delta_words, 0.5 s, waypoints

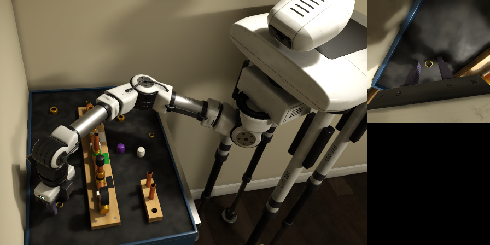R -218 910 567, 0 100 1, 37 -1 93, 43. Base. Camera 923, 11 69 72, 99 -15 0

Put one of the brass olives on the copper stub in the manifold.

R right 0 close 38
